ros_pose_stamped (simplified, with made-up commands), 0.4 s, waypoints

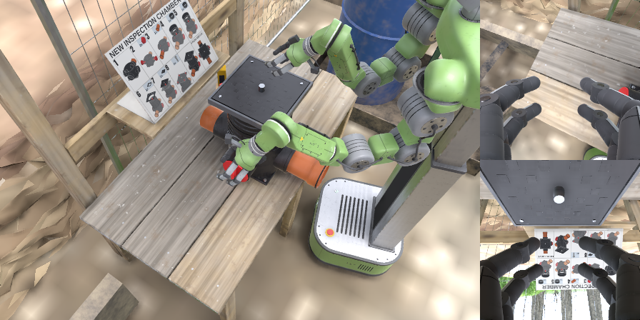R 536 19 582, 69 -17 -71, 25 97 0, 44, tips 19 -30 146, 18 30 146, -18 30 146, -18 -30 147. L 590 415 478, 55 14 -82, 10 -99 -10, 45, tips 19 30 147, 18 -31 146, -18 -31 147, -18 31 147. Base. Camera 383 1004 1474, 15 -53 -83, -96 -27 0
right_pose: {position: {x: 0.5358, y: 0.0188, z: 0.5824}, orientation: {x: 0.116, y: 0.917, z: -0.046, w: 0.380}}
right_gripper: {position: 0.0438}
right_thumb: {thumb_x: 0.0189, thumb_y: -0.0300, thumb_z: 0.1462}
right_index: {index_x: 0.0184, index_y: 0.0297, index_z: 0.1461}
right_middle: {middle_x: -0.0184, middle_y: 0.0297, middle_z: 0.1463}
right_ring: {ring_x: -0.0184, ring_y: -0.0297, ring_z: 0.1466}
left_pose: {position: {x: 0.5896, y: 0.4146, z: 0.4782}, orientation: {x: -0.953, y: -0.033, z: -0.293, w: 0.063}}
left_gripper: {position: 0.0454}
left_thumb: {thumb_x: 0.0186, thumb_y: 0.0304, thumb_z: 0.1465}
left_index: {index_x: 0.0184, index_y: -0.0310, index_z: 0.1464}
left_middle: {middle_x: -0.0184, middle_y: -0.0309, middle_z: 0.1466}
left_ring: {ring_x: -0.0184, ring_y: 0.0309, ring_z: 0.1466}
base: {forward: 0.0000, left: 0.0000, turn_left: 0.000}

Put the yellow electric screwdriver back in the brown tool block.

finished: true
